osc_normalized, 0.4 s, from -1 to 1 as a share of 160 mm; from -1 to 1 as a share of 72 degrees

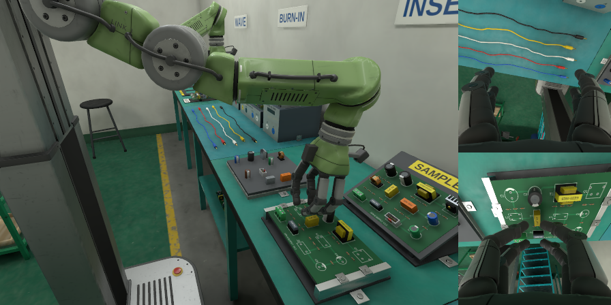R 444 -328 885, -23 1 -97, -4 -100 0, 17, tips 18 -16 146, 18 17 146, -18 17 147, -18 -17 146. L 430 348 1017, -1 0 -100, 18 -98 0, 126, tips 18 74 147, 18 -74 147, -18 -74 147, -18 74 147. Base. Camera 165 -694 1227, 25 86 -44, 96 -29 -3

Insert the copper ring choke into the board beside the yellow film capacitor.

[0.174, 0.500, 0.025, -0.032, -0.095, -0.323, 0.73, 0.000, 0.000, 0.000, 0.000, 0.000, 0.000, 0.000, 0.000, 0.000, 0.000, 0.000, 0.000, 0.000, 0.000, 0.000, 0.000, 0.000, 0.000, -1.00, 0.000, 0.000, 0.000, 0.000, 0.000, 0.000, 0.000, 0.000, 0.000, 0.000, 0.000, 0.000, 0.000, 0.000, 0.000]
